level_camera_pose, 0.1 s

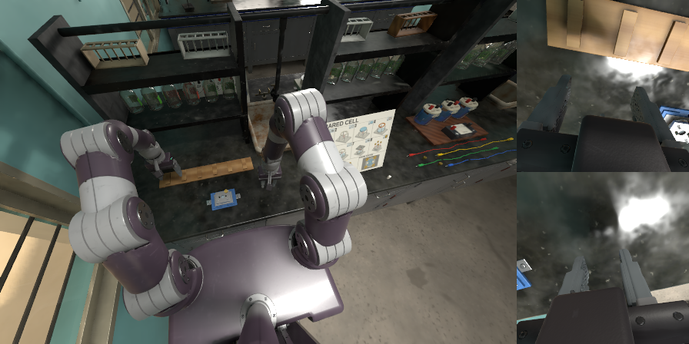R 45 712 388, -2 100 0, 99 1 11, 40. L -400 669 411, 0 100 -1, 97 0 24, 75. Base. Camera 782, 0 84 54, 100 0 0
R511678347498600500599501511040 L400667353500600499597500524075 B500500500

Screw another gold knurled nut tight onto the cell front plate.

R522679349500600501584500555040
